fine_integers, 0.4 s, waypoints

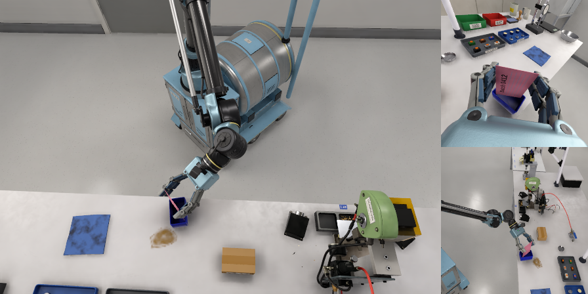R 783 552 132, 87 -7 -48, -9 -100 -2, 76. Camera 839 851 938, -32 -37 -87, -74 67 -2
78323,55217,13176,26731,-1291,15865,7587

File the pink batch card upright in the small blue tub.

79435,55758,10574,27283,-874,15233,7489
